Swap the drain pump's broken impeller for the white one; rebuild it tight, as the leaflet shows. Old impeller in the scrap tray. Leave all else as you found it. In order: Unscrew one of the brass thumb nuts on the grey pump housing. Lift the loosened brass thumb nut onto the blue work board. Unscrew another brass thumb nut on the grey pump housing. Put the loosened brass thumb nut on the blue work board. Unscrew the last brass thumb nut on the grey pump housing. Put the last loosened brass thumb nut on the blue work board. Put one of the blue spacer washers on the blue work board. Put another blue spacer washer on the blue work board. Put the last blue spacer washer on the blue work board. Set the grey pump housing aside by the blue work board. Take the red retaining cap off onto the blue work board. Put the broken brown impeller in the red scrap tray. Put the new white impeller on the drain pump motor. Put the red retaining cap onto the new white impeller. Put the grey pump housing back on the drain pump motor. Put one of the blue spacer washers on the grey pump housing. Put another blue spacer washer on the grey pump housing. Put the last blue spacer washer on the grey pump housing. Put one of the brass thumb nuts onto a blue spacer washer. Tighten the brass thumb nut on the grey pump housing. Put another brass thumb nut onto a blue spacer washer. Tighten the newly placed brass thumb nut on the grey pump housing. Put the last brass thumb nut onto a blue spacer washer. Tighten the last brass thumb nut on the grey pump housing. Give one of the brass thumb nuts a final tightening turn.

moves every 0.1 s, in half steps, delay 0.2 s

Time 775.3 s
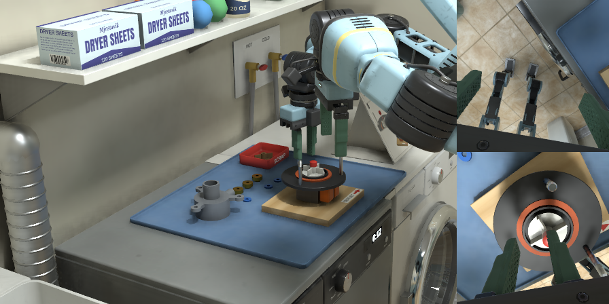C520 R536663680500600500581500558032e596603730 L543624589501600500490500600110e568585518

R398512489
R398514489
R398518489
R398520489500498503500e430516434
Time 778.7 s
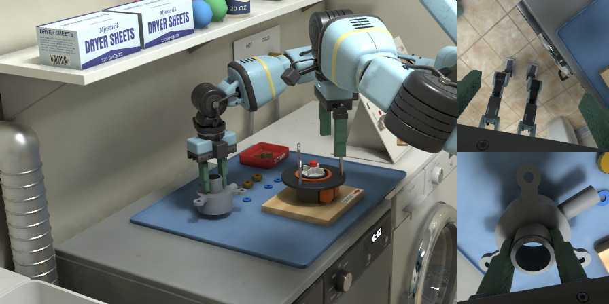C520 R485677673500600500581500558039e557606694 L543624589501600500490500600110e568585518

R576430495
R581432496
R582434500
R585438506
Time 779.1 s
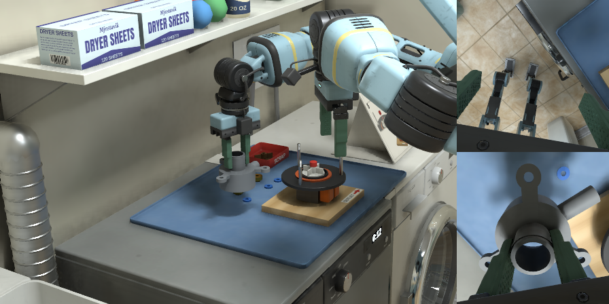C520 R500662671499600500581500558039e568596706 L543624589501600500490500600110e568585518

R588444508e558494549
R591450511
R592460515
R594472520
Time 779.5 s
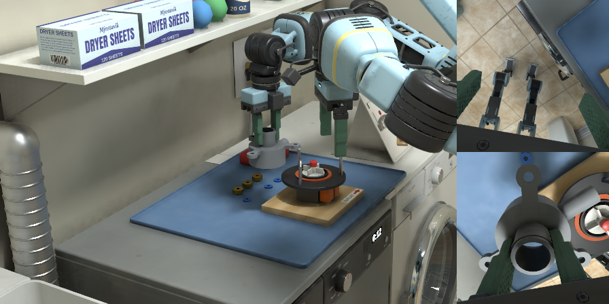C520 R518649671499600500581501558039e581592716 L543624589501600500490500600110e568585518

R583496523
R566520526
R542544528
R522556526
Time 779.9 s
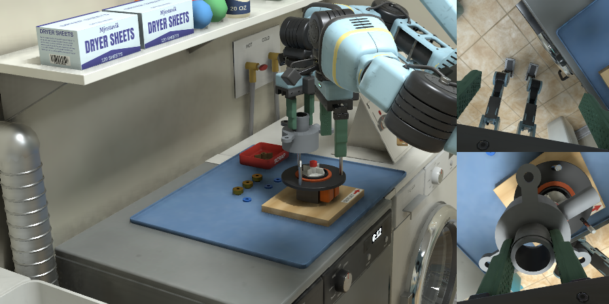C520 R536643675499600500581501558039e595595727 L543624589501600500490500600110e568585518

R508550515
R503534506
R500516500
hold
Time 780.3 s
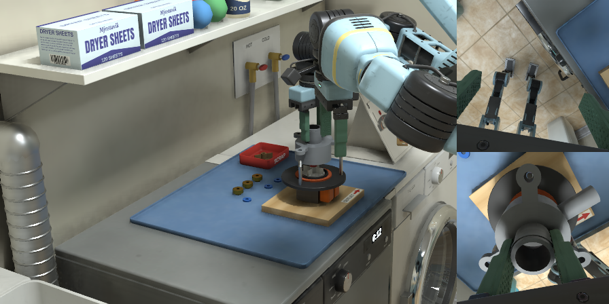C520 R544652680500600500581500558039e601603732 L543624589501600500490500600110e568585518

hold
hold
R500502500
R501504499
R501506499
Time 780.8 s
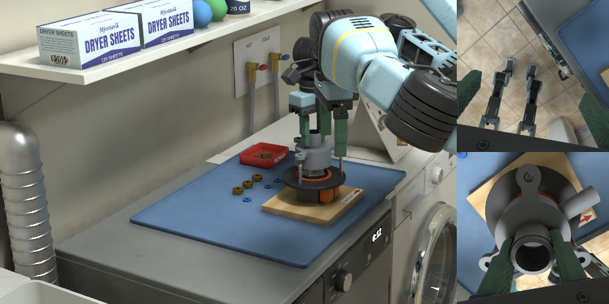C520 R544656680500600500581500558039e601604732 L543624589501600500490500600110e568585518

R500506500
R500506500
R500506500
R500508500
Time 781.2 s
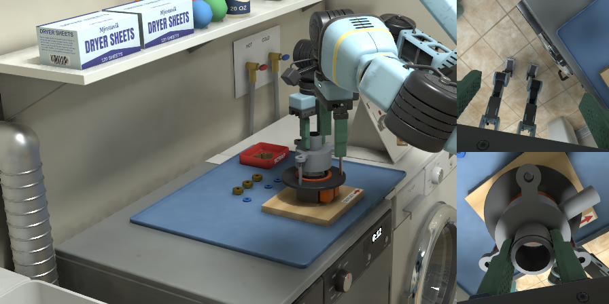C520 R544657680500600500581500558039e601604732 L543624589501600500490500600110e568585518

R500508500
R500510500
R500510500
hold
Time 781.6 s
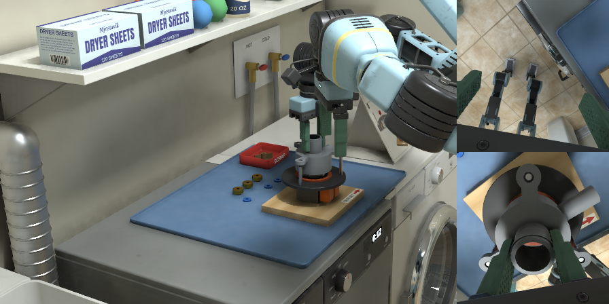C520 R544659680500600500581500558039e601604732 L543624589501600500490500600110e568585518

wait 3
R500500500
R500502500
R501504501
R500506500
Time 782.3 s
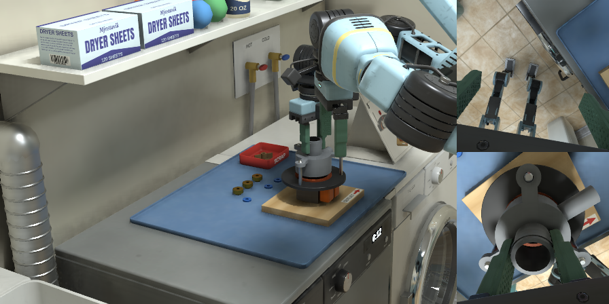C520 R544660680500600500581500558039e601605732 L543624589501600500490500600110e568585518

R500506500
R500506500
R500506500
R500504500
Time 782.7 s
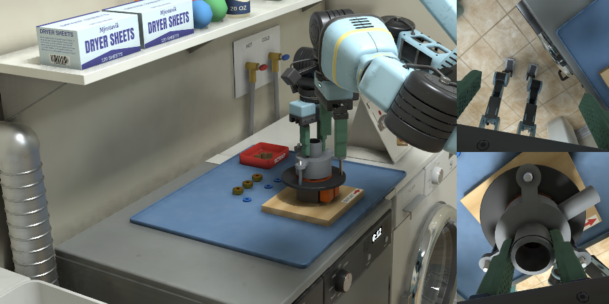C520 R544662680500600500581500558039e601605732 L543624589501600500490500600110e568585518

R500502500
hold
hold
R500502500500500500517
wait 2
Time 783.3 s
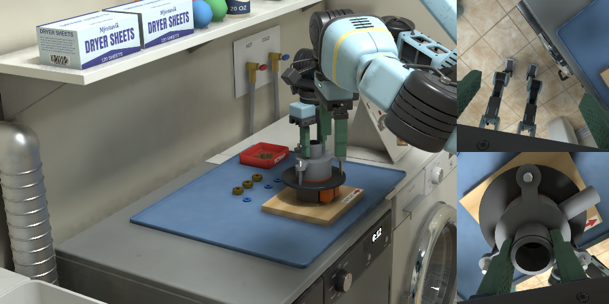C520 R544662680500600499581500558039e601605732 L543624589501600500490500600110e568585518

hold
R500492500
R500478500
R499458501e497496497
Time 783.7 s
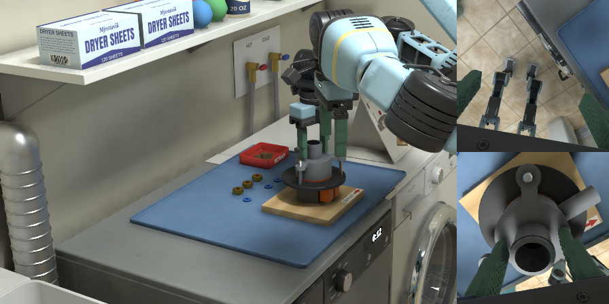C520 R544663680500600500581500558056e601605732 L543624589501600500490500600110e568585518

R497438500
R489438503
R472452507
R454480511500498500478
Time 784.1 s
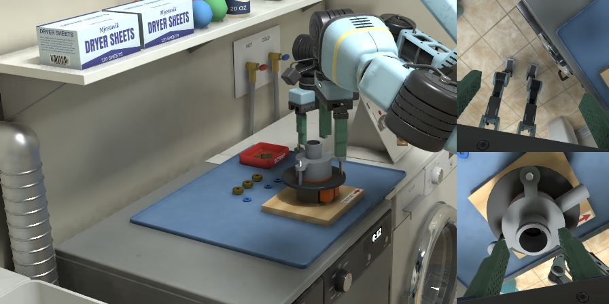C520 R544654680500600499581500558056e601604732 L543624589501600500490500600110e568585518

R434510515
R424536519500498500500
R421554520501496501500
R426566518
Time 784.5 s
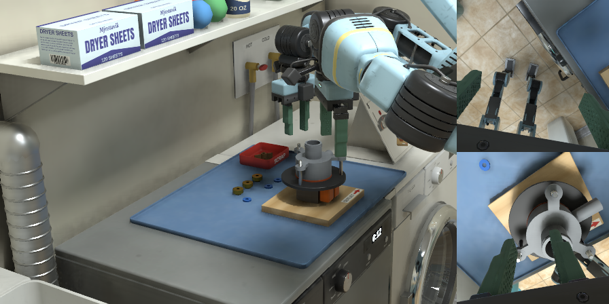C520 R532650683500600499581500559034e596599728 L543624589501600500490500600110e568585518

R431574518500498500500
R435578516500498500500e452522475
R440582515
R448584512500498503500
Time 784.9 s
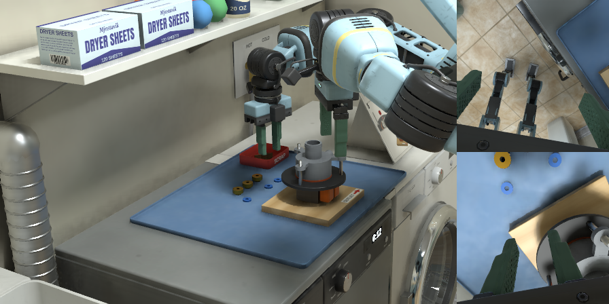C520 R516664687501600500580499561034e585599722 L543624589501600500490500600110e568585518

R458584510500496503500
R472572507
R485554505
R494532503
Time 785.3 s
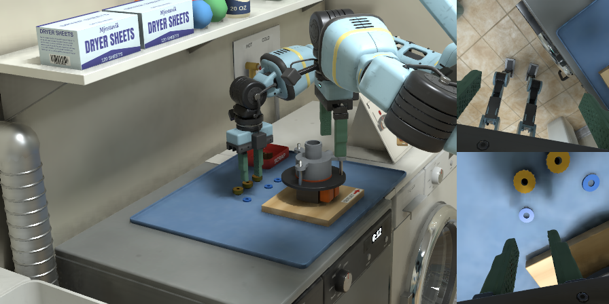C520 R506682690501600500578499562034e575604716 L543624589501600500490500600110e568585518

hold
R500502500500498500500
hold
R501500499500500500500
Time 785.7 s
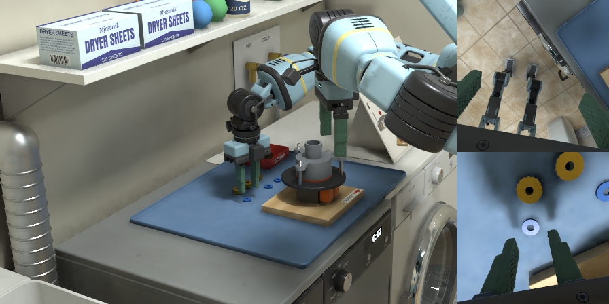C520 R505688690500600500578500563034e573607715 L543624589501600500490500600110e568585518

hold
hold
R497512503
R493526504
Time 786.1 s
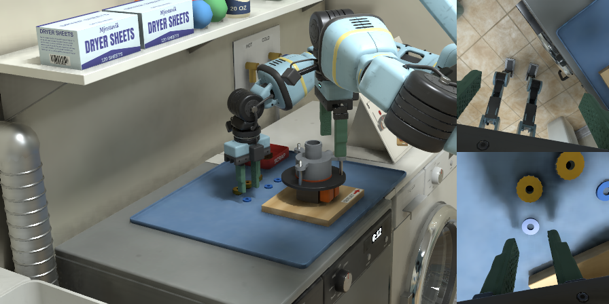C520 R505688690500600500578500563034e573607715 L543624589501600500490500600110e568585518

R493534504
R496534502
R497522500
R500510500
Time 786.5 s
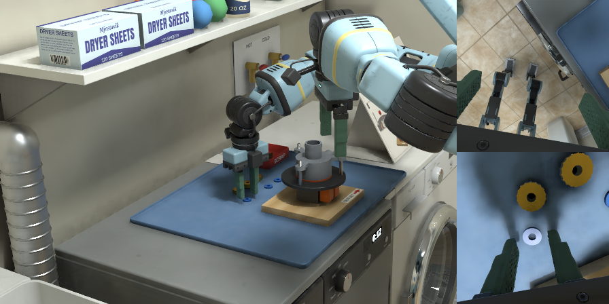C520 R504693691500600500578500563034e571609714 L543624589501600500490500600110e568585518

R500502500
hold
R500500500500500500466
hold
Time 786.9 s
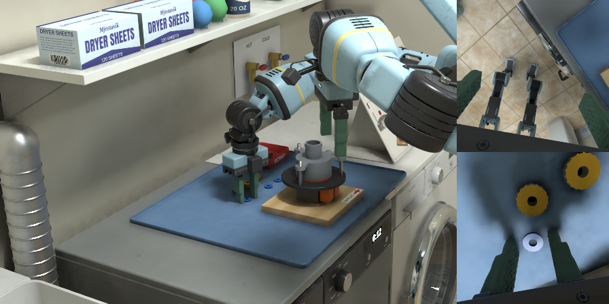C520 R504696691500600500578500563034e571610713 L543624589501600500490500600110e568585518

R500500500
hold
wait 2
R501484499500508500500e506500505
R504466498500518500500
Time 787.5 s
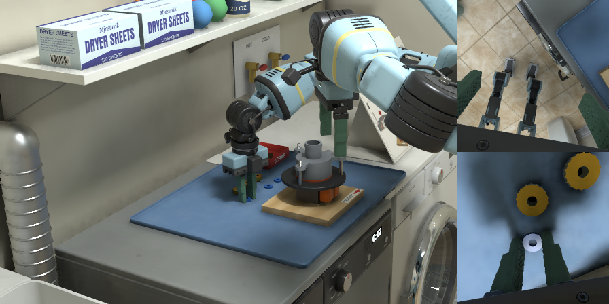C520 R504696691500600500578500563020e571610713 L543624589501600500490500600110e568585518

R514442491500532500500
R526424481500544500500
R539416470500550500500
R550418464499554499500
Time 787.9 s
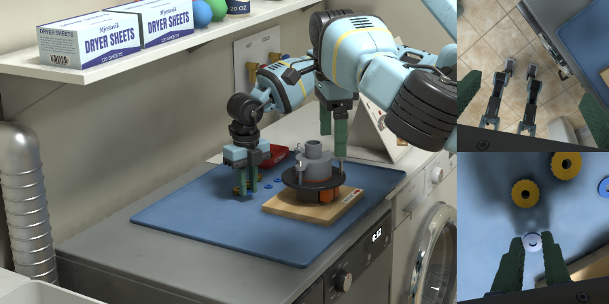C520 R504691691500600500583500555020e573608715 L543624589501600500490500600110e568585518

R555422461500556497500
R559424457500556497500e533470514
R564430453500558497500e534476516
R568436451500558500500e530478512
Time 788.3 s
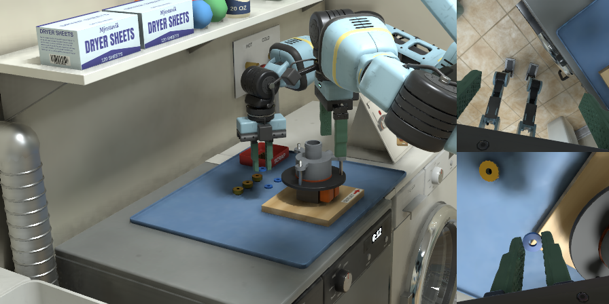C520 R515670683500600500599500514020e581599719 L543624589501600500490500600110e568585518

R564446453500556500500
R558462456499552499500
R543484466500550497500
R526504481500544497500
